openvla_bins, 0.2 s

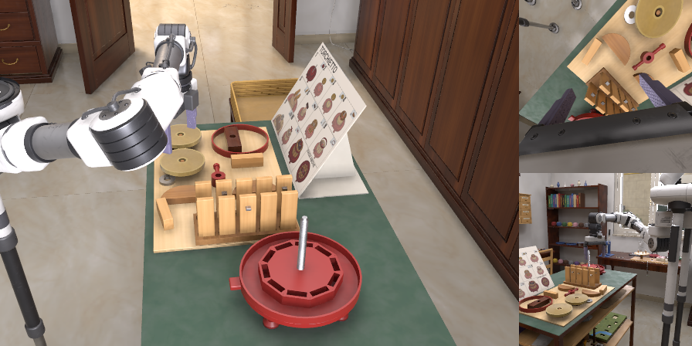R -181 -86 1238, -2 82 56, 35 -52 78, 110. Base. Camera 858, 2 -83 -56

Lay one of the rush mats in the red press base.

134 110 162 128 133 132 255 128 128 128
